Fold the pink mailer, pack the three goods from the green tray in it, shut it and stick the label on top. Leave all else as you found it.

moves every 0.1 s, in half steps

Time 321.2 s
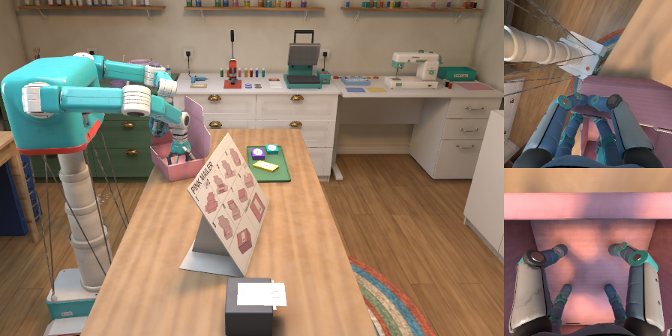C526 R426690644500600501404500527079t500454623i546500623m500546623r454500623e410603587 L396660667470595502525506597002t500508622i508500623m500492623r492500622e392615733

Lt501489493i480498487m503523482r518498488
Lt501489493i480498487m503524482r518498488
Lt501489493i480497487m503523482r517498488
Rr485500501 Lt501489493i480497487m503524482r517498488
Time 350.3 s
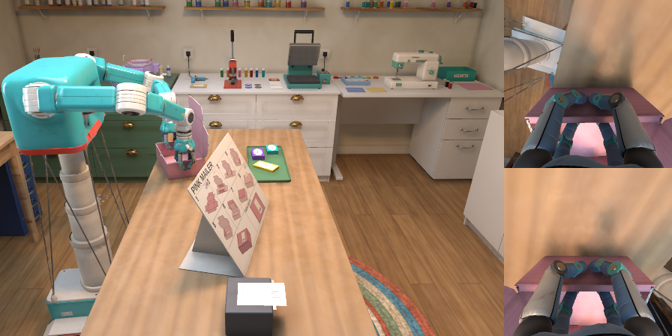C526 R433681629500600500407500536012t500488622i512500622m500514623r486500623e410597573 L407681682500600500536500593011t500512623i512500622m500487623r487500623e384627748

R508482503 L504482498
R508462503 L506460499
R502452504500504500500 L508454503500504500500
R495456506500510500500e490434474 L512456507500510500500
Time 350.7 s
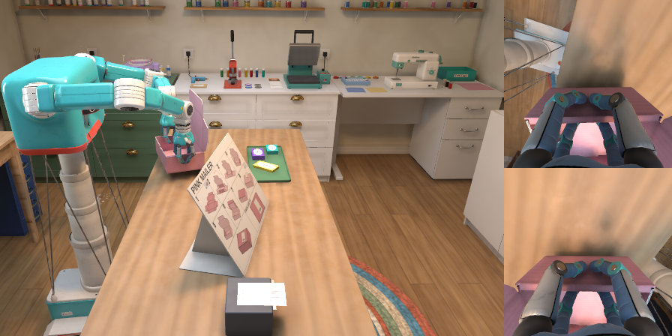C526 R432674629500600500407500538012t500488622i512500622m500514623r486500623e409593572 L407674683500600500537500593011t500512623i512500622m500487623r487500623e385623749

R488458509499516502500 L517458514502516501500i484500490m501520488
R481462511499520502500 L519460518502520501500
R477462513500522500500 L521462522500524500500
R477462513500522500500 L522462520500524500500i484500491m501520488r520500488
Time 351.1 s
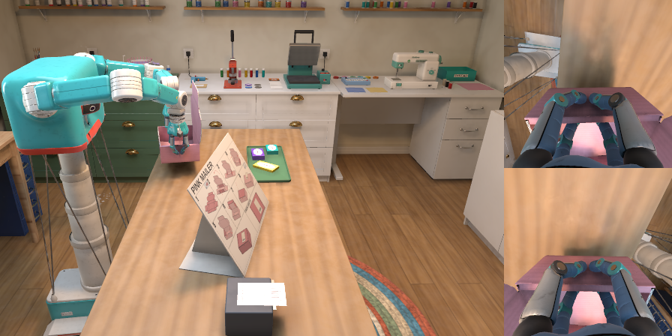C526 R426663631500600501415499552012t500488622i512500622m500514623r486500623e408585570 L410663688500600500553500585011t500512623i512500622m500487623r487500623e386617752

R477462513497524500500 L522462520500524500500m501520488
R479466511497522500500t500509495i487500493m499485493r516500492 L521466519502522501500m502520488
R489480507500512500500t500510494i485500491m499484491r518500490 L516480512502512501500m502520488
Rt500509496i487500493m499485493r516500492 L509496505m502520488
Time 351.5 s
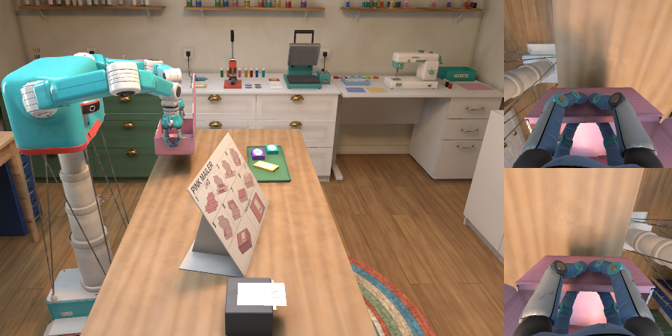C526 R421657633500600501422500562012t500489622i511500622m500514623r486500623e407580570 L413657691500600500563500578011t500512622i512500622m500487623r487500623e386612754

R507502501t500510494i485500491m499483491r518500490 Lm502520488
R509504502499500502500t500511494i484500490m499481490r520500489 Lm502520488
Rt500512493i483500490m499480489r521500488 Lm502520488
Rm499481489 Lm502520488
Rm499481489 Lm502520488
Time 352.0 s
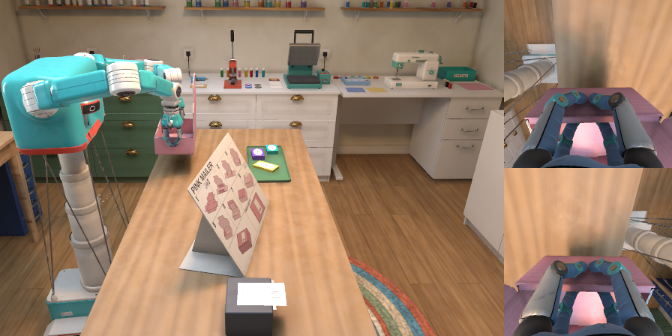C526 R421657633499600501422499563011t500489622i511500622m500514623r487500623e407580570 L413657691500600500563500578011t500512623i512500622m500487623r487500623e386612754

Rm499481489 Lm502520488 B499500503
Rm499481489 Lt501488493i485500492m502520488 B497500510
Rm498481489 L504502501500500500500t501488493m502520488 B496500519
Rm498481489 Lt501488493m503520488 B494500527
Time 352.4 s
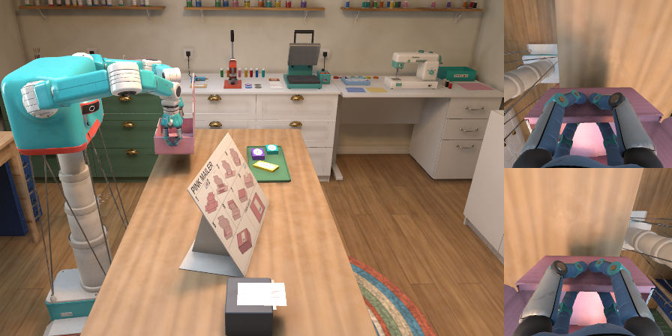C526 R421657635499600501421499561011t500489622i511500622m500514623r487500623e408580572 L411657693500600500561500579011t500512623i512500622m500487623r487500623e382612755

Rm498481489 Lt501488493m503520488 B491501533
Rm498481489 Lt501488493m503520488 B489502539
R506502499m498481489 L503504500t501488493m503521488 B489503547
Rm498481489 Lt501488493m503521488 B487504558
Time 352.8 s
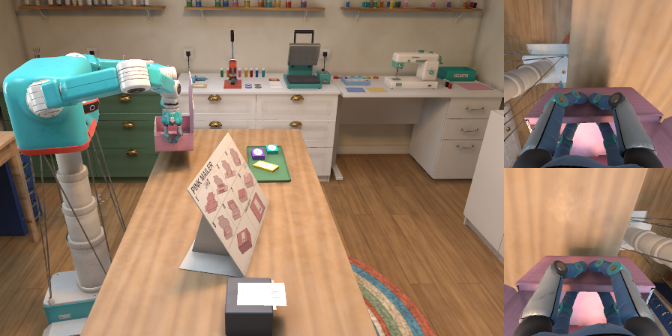C526 R420658645499600500415499553011t500489622i511500622m500514623r487500623e410579578 L405658702499600499554501584011t500512623i512500622m500487623r487500623e368612759

Rm498481489e492474497 L488494486t501488493m503521488 B485504567
R477490477m498481489 L475486477t501488493m503520487 B482505578
Rm498481489 L487494490t501488493m503521487 B480507590
Rt500508496i489500494m498487494r515500493 L503504505t501488493m503521487 B479507603
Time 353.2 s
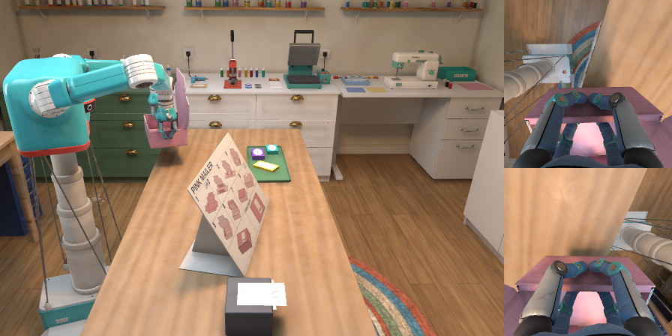C526 R411657655500600501409499541011t500489622i511500622m500514623r487500623e412577587 L388657709500600500542499591011t500512623i512500622m500487623r487500623e346611763

Ri488500493m498486493r516500492 L507506508499498502500t501488493m503521487 B480508609
Rt499510495i486501492m498484492r518501490 Lt501488493m503521487 B480508613
R501500493t499512493i484501490m498482490r520501488 Lt501488493m503521487 B479510617
Ri483501490m498481489r521501488 Lt501488493m503521487 B479512616
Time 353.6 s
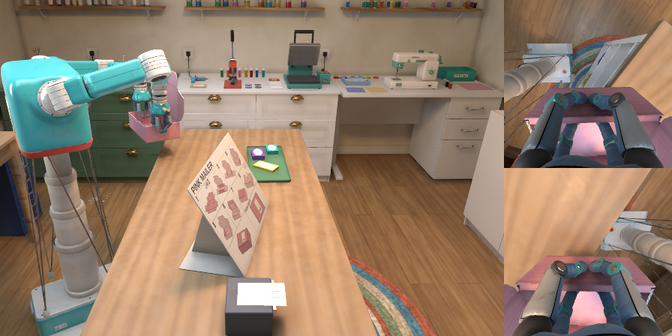C526 R399658676499600500402499518011t500489622i511500622m500514623r486500623e416576608 L364658723500600499518501598011t500512623i512500622m500487623r487500623e310611764

Rm498481489 Lt501488493m503521487 B479515609
R505502494500498500500m498481489 Lt501488493i485501492m504521487 B479518609
Rm498481489 Lt501488493i485501492m504521487 B480520611
Rm498481490 Lt501488493i485501492m504521487r520501488 B480521613
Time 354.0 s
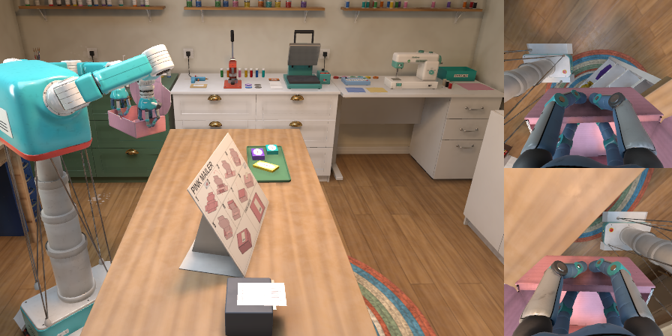C526 R382657691499600500400499493011t500489622i511500622m500514623r487500623e415576630 L337657728500600500494500600011t500512623i512500622m500487623r487500623e274611756

Rt499512493m498481490 Lt501488493i485501492m504521487r520501488 B480524611
Rt499512493i483501490m498481490r521501488 Lt501488493i485501492m504521487r520501488 B480527607
Rt499512493i483501490m497481489r521501488 Lt501487493i485501492m504521487r520501488 B480529606
Rt499512493i483501490m497481489r521501488 Lt501487493i485501492m504521487r520501488 B481531603
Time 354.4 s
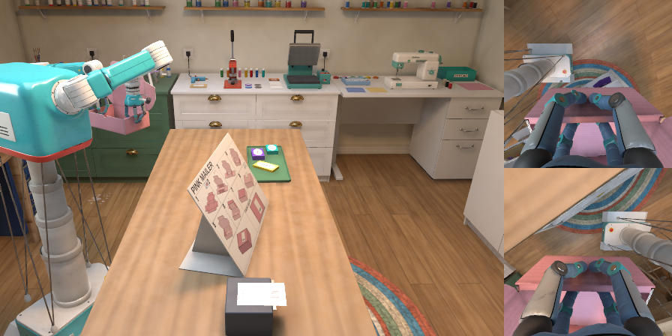C526 R366657702499600499404499472011t500489622i511500622m500514623r487500623e410576652 L313657729500600500473500596011t500512623i512500622m500487623r487500623e243611741

Rt499512493i483501490m497481489r521501488 Lt501488493i485501492m504521487r520501488 B481534599
Rt499512493i483501490m497481489r521501488 Lt501487493i485501492m504521487r520501488 B482536595
Rt499512493i483501490m497481489r521501488 Lt501487493i485501492m504521487r520501488 B483538591
Rt499512493i483501490m497481489r521501488 Lt501487493i485501492m504521487r520501488 B483541586
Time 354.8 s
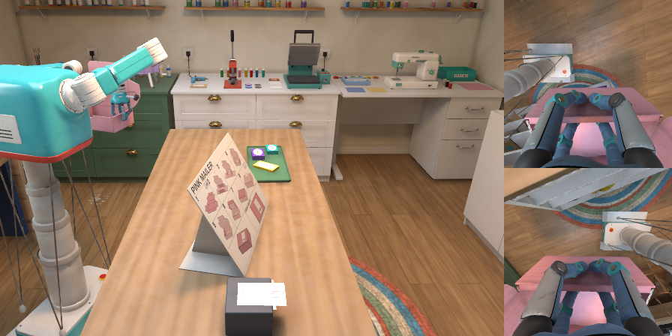C526 R346657711499600499413499451011t500489622i511500622m500514623r487500623e402576669 L289657725500600500452500588011t500512623i512500622m500487623r487500623e221611723

Rt499512493i483501490m497481489r521501488 Lt501487493i485501492m504521487r520501488 B484543581
Rt499512493i483501490m497481489r521501488 L501500498t501487493i485501492m504521487r520501488 B486545574
Rt499512493i483501490m497481489r521501488 Lt501488493i485501492m504521487r520501488 B487547567
Rt499512493i483501490m497481489r521501488 Lt501488493i485501492m504521487r520501488 B488548561
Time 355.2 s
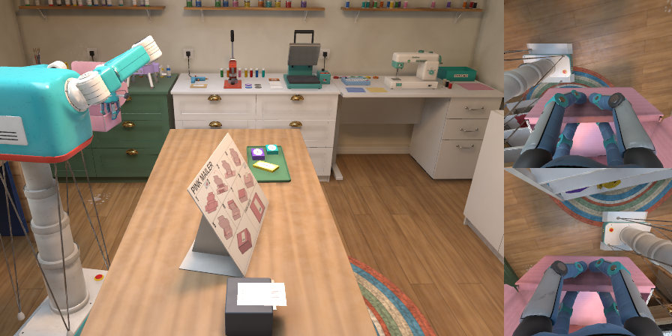C526 R333657714500600499420499440011t500489622i511500622m500514623r487500623e394576680 L274657720500600500440500580011t500512623i512500622m500487623r487500623e207611709

Rt499512493i483501490m497481489r521501488 Lt501487493i485501492m504521487r520501488 B490549555
R504502498500500500500t499512493i483501490m497481489r521501488 Lt501487493i485501492m504521487r520501488 B492551542
Rt499512493i483501490m497481489r521501488 Lt501487493i485501492m504521487r520501488 B494553522
Rt499512493i484501490m497481489r521501488 L506500502t501487493i485501492m504521487r520501488
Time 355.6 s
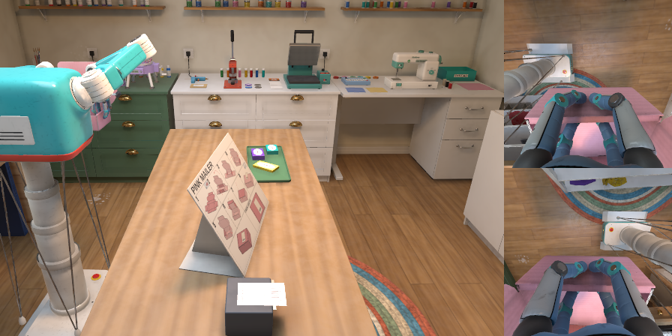C526 R321657718499600499428499430011t500489622i511500622m500514623r487500623e387576692 L263657717500600500431501572011t500512623i512500622m500487623r487500623e198611697

Rt499512493i484501490m497481489r521501488 Lt501487493i485501492m504521487r520501488 B499556495
R507500495t499512493i484501490m497481489r521501487 Lt501487493i485501492m505521487r520501488 B506556493
Rt499510494i487501492m497484491r518501489 Lt501487493i485501492m505521487r520501488 B515556482
R506504505500502500500t499511493i485501491m497482490r520501488 Lt501487492i485501492m505521487r520501488 B523556480
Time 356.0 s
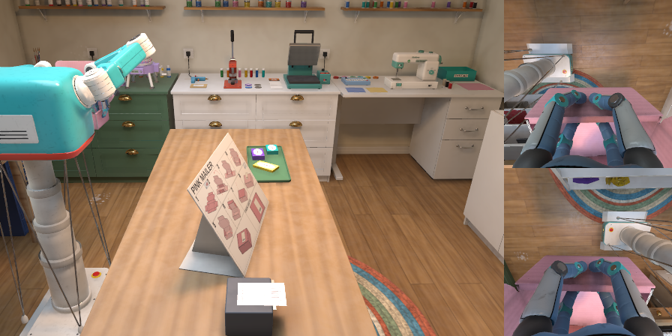C526 R319657723500600499430499428011t500489622i511500622m500514623r487500623e385576699 L260657720500600500429500570011t500512623i512500623m500487623r487500623e196611700

Rt499512493i484501490m497481489r521501487 Lt501487492i485501492m505521487r520501488 B531555479
Rt499512493i484501490m497481489r521501488 Lt501487492i485501492m505521487r520501488 B539554478
Rt499512493i484501490m497481489r521501488 Lt501488493i485501492m505521487r520501488 B546554477
Rt499512493i484501490m497481489r521501488 L502502504t501488493i485501492m505521487r520501488 B553553477
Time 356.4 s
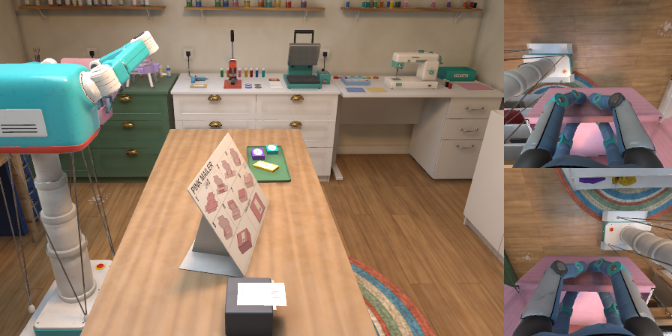C526 R319657740499600500430499429011t500489622i511500622m500514623r487500623e385576717 L260657737500600500429500570011t500511623i512500623m500487623r487500623e196611717

Rt499512493i484501490m497481489r521501488 Lt501488493i485501492m505521487r520501488 B558551477
Rt499512493i484501490m497481489r521501488 Lt501487493i485501492m505521487r520501488 B562550477
Rt499512493i484501490m497481489r521501488 Lt501487493i485501492m505521487r520501488 B566549476
Ri484501491m497481490r521501488 Lt501488493i485501492m505521487r520501488 B568548476
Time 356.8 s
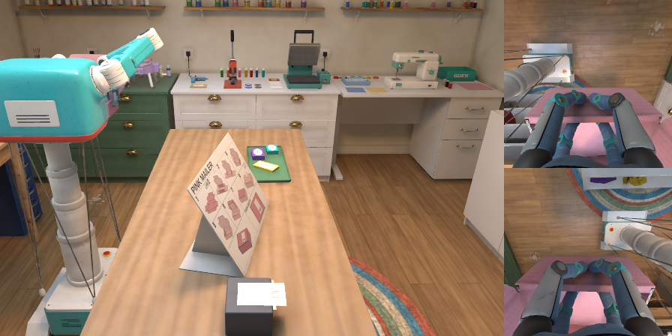C526 R318657768499600499430499429011t500489622i511500622m500514623r487500623e385576744 L260657765500600500428500570011t500512623i512500623m500487623r487500623e195611744

Ri484501491m497481490r521501488 Lt501487492i485501491m505521486r519501488 B569546476
Rt499512493i484501490m497481489r521501487 Lt501487492i485501491m505521486r519501488 B570545476
Rt499512493i484501490m497481489r521501488 Lt501487492i485501491m505521486r519501488 B569544476
Rt499512493i484501490m497481489r521501487 Lt501488493i486501492m505521487r519501488 B568543476
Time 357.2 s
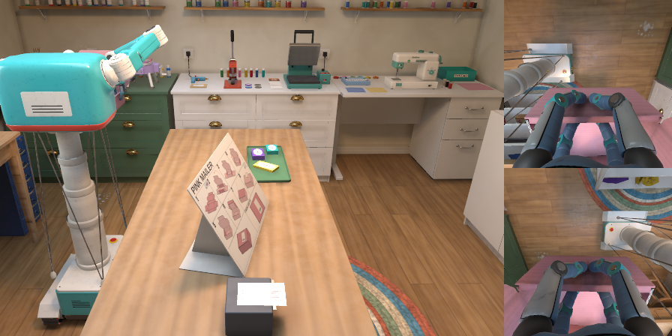C526 R318657798499600499430499429011t500489622i511500622m500514623r487500623e384576775 L259657796500600500428500570011t500511623i512500622m500487623r487500623e195611774

Rt499512493i484501490m497481489r521501487 Lt501488493i486501493m505521487r519501489 B565541476
Rt499512493i484501491m497481489r521501488 L502500497t501488493i486501493m505521487r519501489 B562540476
Rt499512493i484501491m497481489r521501488 Lt501487493i485501492m505521487r519501488 B557539476
Rt499512493i484501491m497481489r521501488 L501498493502502501500t501488493i484501491m505521487r519501488 B552538476
